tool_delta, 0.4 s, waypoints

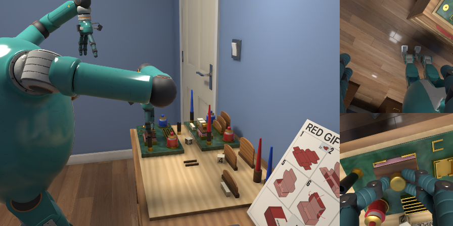R -97 413 1081, -1 100 0, 1 0 100, 16, tips 0 -17 145, 12 15 146, -12 17 146. L -392 124 1352, 0 100 -1, 62 -1 -78, 126, tips 0 75 145, 12 -74 147, -12 -74 147. Base. Camera 507, -1 31 95, 100 3 0

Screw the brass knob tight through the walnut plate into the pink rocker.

R502500502500500603485t500511496i500492498m500490497 L500501501 B500500500
